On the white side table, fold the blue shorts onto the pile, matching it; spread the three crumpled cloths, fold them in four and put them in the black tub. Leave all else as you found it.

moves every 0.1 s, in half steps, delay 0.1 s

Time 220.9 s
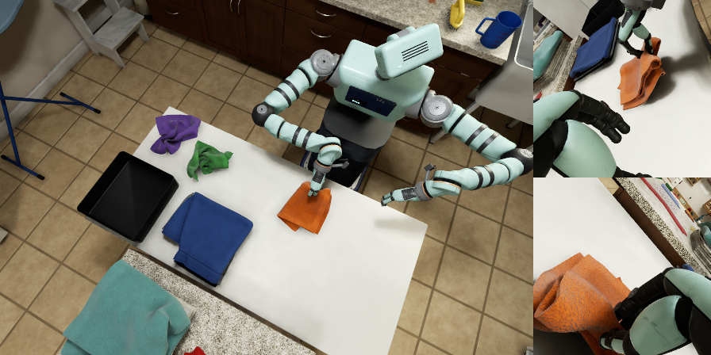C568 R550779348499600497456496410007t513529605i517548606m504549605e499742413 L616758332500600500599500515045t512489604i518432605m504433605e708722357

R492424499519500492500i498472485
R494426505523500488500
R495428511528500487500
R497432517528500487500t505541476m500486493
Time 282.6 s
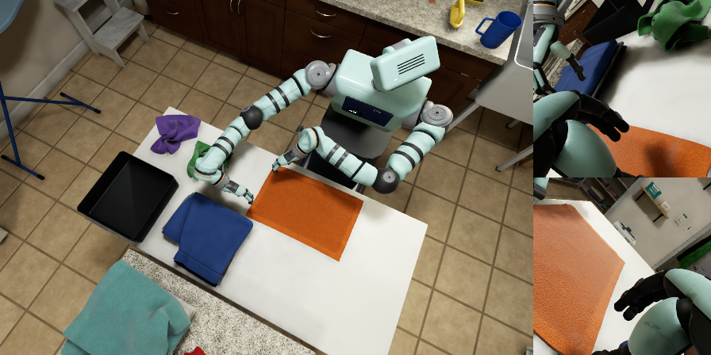C568 R482775339522597488586475455044t513511604i518568605m503568605e488750413 L519780375493600500587506549050t513492604i518430605m503430605e606739345

R504496502
hold
R507496503t500497500i500502500m500502500 L504496502500502500500t500502500i500498500m500498500
R523498494500500503500t500493500i500507500m500507500 L513496498500510500500t500504500i500496500m500496500
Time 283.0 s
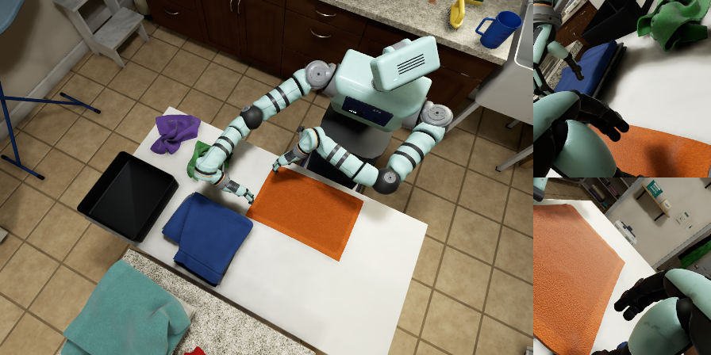C568 R483775339521597489586476455045t513511604i518568605m503568605e488750413 L519780375493600500587506548050t513492604i518430605m503429605e606739345

R540498483499500506500m500506500 L525498494499520498500i500496500
R549500479499500506500 L531498492499524498500
R550502481499498506500 L530498491499524498500
R549502482500498507500 L530500491499524498500
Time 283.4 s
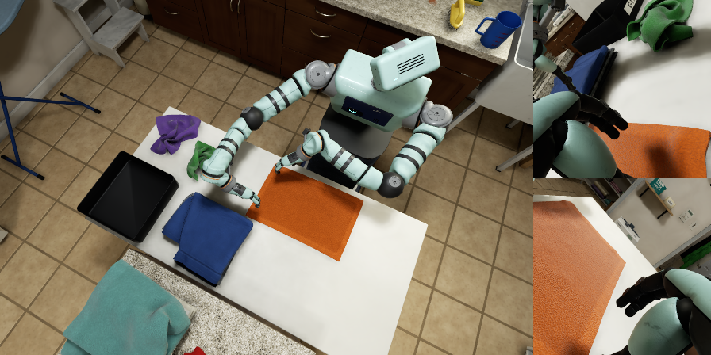C568 R492776334517598489587480455057t513505604i518574605m503574605e489753413 L525781373495600500594505533057t513496604i518426605m503426605e612741340

R548504480500500507500 L533500491499524498500
R549506479499500506500 L535500490499524498500
R549506479499498506500 L535502490500524500500e539506479
R551508478500498507500 L535502490500524500500e539506482
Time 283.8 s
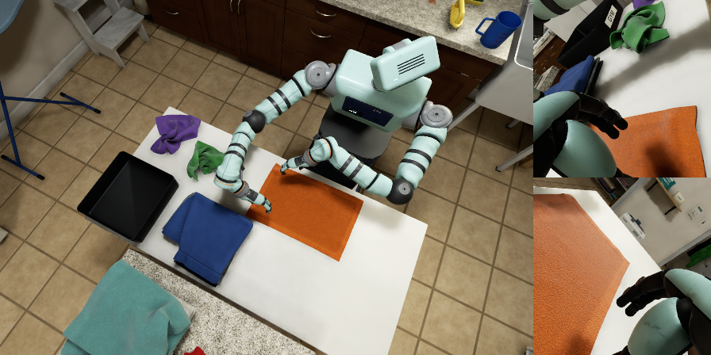C568 R500778330513599489588484455057t513504604i518574605m503574605e491756410 L531781371495600500598505518057t513496604i518426605m503426605e621743335

R552508480500500507500 L535502490499524498500
R552508480499500506500 L536502489499524498500
R549510479499498506500 L536504489499524498500
R552510477500498507500 L539504486499524498500
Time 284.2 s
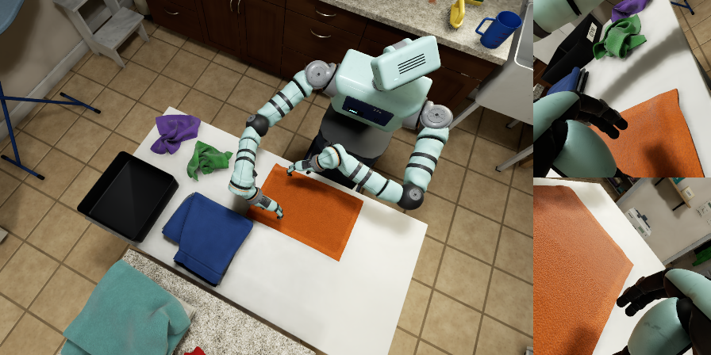C568 R511780325508599489589488456057t513504604i518574605m503574605e495758406 L538782368496600500600504499057t513496604i518426605m503426605e629744331

R558510475500500507500 L544506486500526497500
R563514471499500506500 L549510482500528497500
R565516470499500506500 L552514482499528498500
R562518473500500507500 L552516482500526500500
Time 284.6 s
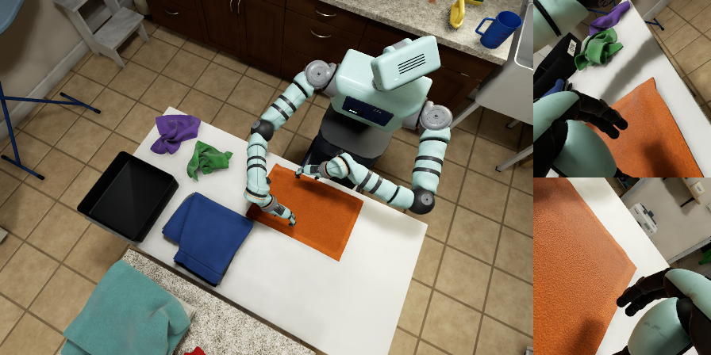C568 R523784319503599490590493457057t513504604i518574605m503574605e501759401 L548785364497600500598503479057t513496604i518426605m503426605e640747329

R556520475500500507500 L545518484502526499500
R542520482499502506500 L532520489499526498500
R526522491499500506500 L520520493499524498500
R510522497 L509522499499514498500
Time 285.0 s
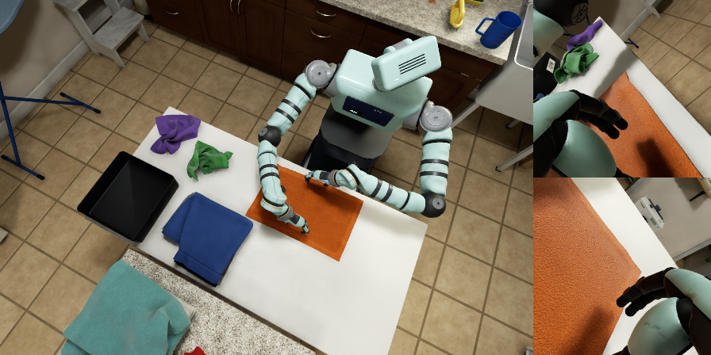C568 R533789314498599490590497456057t513504604i518574605m503574605e507761397 L556790361497600501592503460057t513496604i518426605m503426605e648750328

R503522500 L504524502
R500524503 L501524502
R501526504 L501526502
R502526503 L501528502
